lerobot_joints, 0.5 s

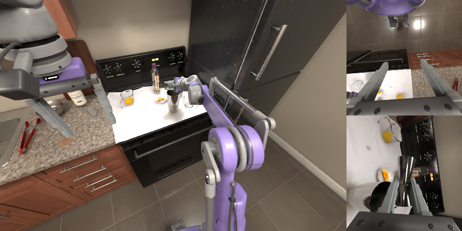R joints 20 21 99 58 42 46, 695 -300 213, 85 27 -45, 51 -26 82, 26. L joints -26 3 32 -3 84 26, 282 53 449, 0 0 -100, 0 100 0, 80. Torso joints 306. Camera 31 -34 673, 63 -30 -72, -43 -90 0
{"right_j1.pos": 20.5, "right_j2.pos": 21.4, "right_j3.pos": 98.6, "right_j4.pos": 58.4, "right_j5.pos": 41.9, "right_j6.pos": 46.1, "right_grip.pos": 32, "left_j1.pos": -26.0, "left_j2.pos": 2.8, "left_j3.pos": 31.6, "left_j4.pos": -2.8, "left_j5.pos": 84.2, "left_j6.pos": 26.1, "left_grip.pos": 100, "t1.pos": 306.2}

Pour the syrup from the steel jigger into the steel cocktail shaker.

{"right_j1.pos": 17.0, "right_j2.pos": 19.0, "right_j3.pos": 96.6, "right_j4.pos": 53.9, "right_j5.pos": 39.7, "right_j6.pos": 7.5, "right_grip.pos": 0, "left_j1.pos": -26.0, "left_j2.pos": 2.8, "left_j3.pos": 31.6, "left_j4.pos": -2.8, "left_j5.pos": 84.2, "left_j6.pos": 26.1, "left_grip.pos": 100, "t1.pos": 306.2}
